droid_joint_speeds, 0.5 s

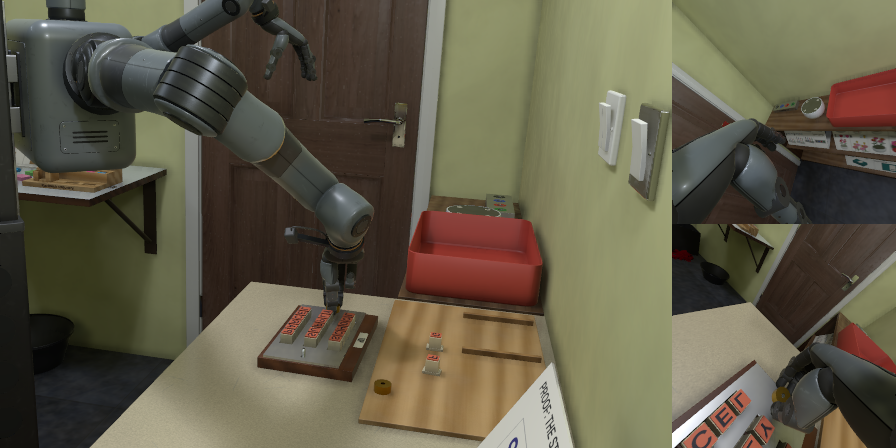R joints -6 94 -27 121 103 -29 -45, 410 -342 38, 0 -2 -100, 56 83 -1, 18, tips 17 30 123, 25 65 124, 6 65 124, -13 40 61. L joints 67 59 -37 116 62 -98 60, 588 148 414, 0 0 -100, -100 0 0, 96, tips 17 13 122, 29 -106 123, 6 -107 125, -18 -107 121. Torso joints 669. Camera -250 -1318 506, 54 80 -26, 83 -55 5

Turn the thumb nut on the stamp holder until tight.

[-0.47, -0.06, 0.15, 0.18, -1.60, 0.32, 1.85, 0.96, -0.001, -0.010, 0.002, 0.000, 0.003, 0.001, 0.000, 0.004, 0.001, 0.000, 0.002, -0.006, -0.01, 0.00, 0.00, 0.01, 0.00, 0.00, 0.00, 0.00, 0.000, 0.000, 0.000, 0.000, 0.000, 0.000, 0.000, 0.000, 0.000, 0.000, 0.000, 0.000, 0.001]
